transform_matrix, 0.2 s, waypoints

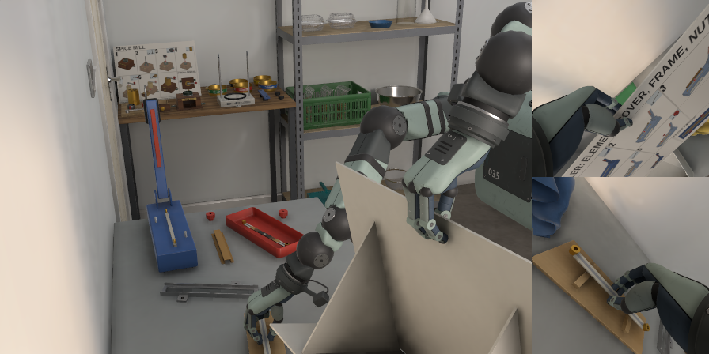R 645 -17 29, 3 0 -100, 97 -22 3, 8, tips 13 29 105, 20 50 105, 6 50 105, -8 34 49. L 554 376 429, -11 -1 -99, -99 -6 11, 0, tips 12 -32 104, 18 -42 105, 4 -42 103, -10 -42 102. Base. Camera 928 917 755, -28 -88 -37, -95 32 -4
right matrix: 0.220 0.975 0.031 0.645 0.975 -0.220 -0.004 -0.017 0.003 0.031 -1.000 0.029; gripper: 0.008; thumb: 0.013 0.029 0.105; index: 0.020 0.050 0.105; middle: 0.006 0.050 0.105; ring: -0.008 0.034 0.049
left matrix: 0.060 -0.992 -0.114 0.554 -0.998 -0.059 -0.009 0.376 0.002 0.115 -0.993 0.429; gripper: 0.000; thumb: 0.012 -0.032 0.104; index: 0.018 -0.042 0.105; middle: 0.004 -0.042 0.103; ring: -0.010 -0.042 0.102
base: 0.000 0.000 0.000

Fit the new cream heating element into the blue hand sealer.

right matrix: 0.221 0.975 0.031 0.645 0.975 -0.221 -0.004 -0.017 0.003 0.031 -1.000 0.036; gripper: 0.000; thumb: 0.013 0.039 0.102; index: 0.019 0.045 0.104; middle: 0.005 0.046 0.103; ring: -0.008 0.035 0.048
left matrix: 0.060 -0.992 -0.114 0.554 -0.998 -0.059 -0.007 0.375 0.000 0.115 -0.993 0.430; thumb: 0.015 -0.058 0.091; index: 0.016 -0.024 0.096; middle: 0.004 -0.038 0.101; ring: -0.010 -0.038 0.100
